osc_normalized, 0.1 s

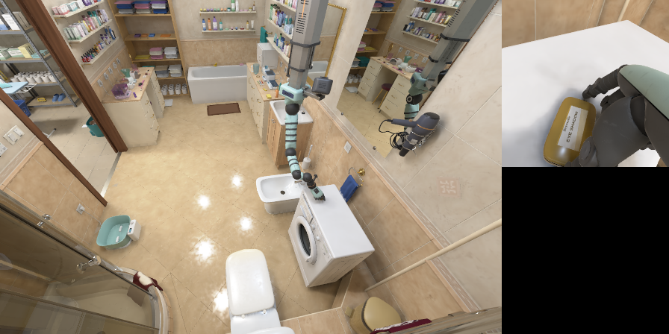R 532 -163 25, 1 33 -94, 100 -9 -2, 68, tips 15 -10 124, 26 103 125, 5 43 73, -11 41 65, -27 38 58. Base. Camera 842 -1228 1356, -51 47 -72, 67 75 2

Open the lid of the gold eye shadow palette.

[0.003, -0.004, 0.001, 0.103, 0.001, -0.002, -0.42, 0.000, 0.000, 0.000, 0.000, 0.000, 0.000, 0.000, 0.000, 0.000, 0.000, 0.000, 0.000, 0.002, -0.006, 0.003, 0.000, 0.000, 0.000]
